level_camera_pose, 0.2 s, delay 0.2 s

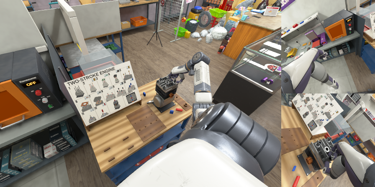R 230 574 643, 0 100 0, -88 0 48, 10, tips 18 29 107, 18 65 108, 7 43 74, -10 40 66, -21 39 59. L -575 300 -156, 12 98 12, 70 0 -71, 96, tips 15 12 123, 21 -106 124, 4 -106 125, -13 -107 122, -28 -104 102. Base. Head -44 47. Camera 815, 0 73 68, 100 0 0
R558644411500600500412500548010t500500500i500500500m500500500r500500500l500500500 L356575211512598512570500429096t500500500i500500500m500500500r500500500l500500500 B500500500 E500500

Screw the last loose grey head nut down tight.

R557643411499600500402499481009i500501500r500500499
